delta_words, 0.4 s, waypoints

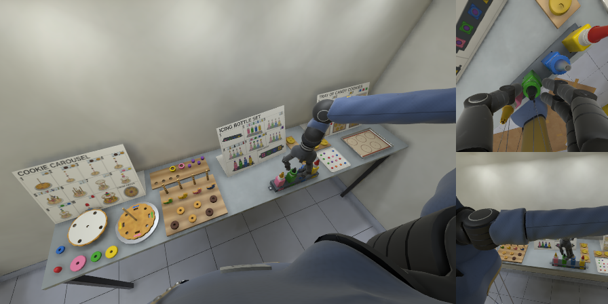R 344 766 512, -1 100 0, 90 1 -44, 36, tips 0 -30 177, 15 28 178, -15 29 178. Base. Head -15 50. Camera 884, 0 77 64, 100 0 0

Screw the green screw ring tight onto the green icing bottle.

R down 1 ccw 6 close 12t500502500i500490500m500490500 B500500500 E501500
